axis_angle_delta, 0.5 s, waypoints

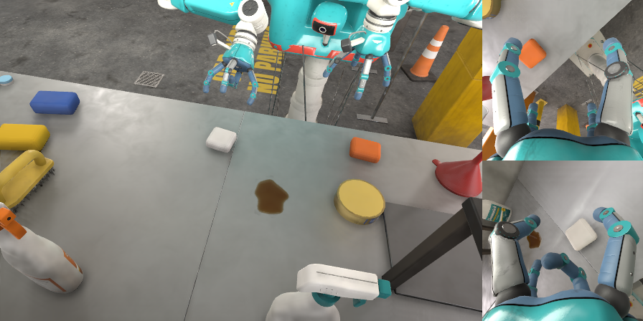R 559 -261 137, 77 -13 -63, -62 11 -78, 17, tips 0 -48 123, 60 0 123, 0 -17 79, -60 0 123. L 487 47 196, 0 0 -100, 0 -100 0, 126, tips 0 73 123, 73 0 123, 0 -73 123, -73 0 123. Camera 1163 -135 595, -65 -8 -76, -19 98 5

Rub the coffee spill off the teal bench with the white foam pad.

right position: 0.0 0.0 -4.8; gripper: 1.7; thumb: 0.0 0.0 0.0; index: 0.0 0.0 0.0; middle: 0.0 0.0 0.1; ring: 0.0 0.0 0.0
left position: 0.0 0.0 -4.8; rotation: -0.12 -0.93 -0.35 0.1
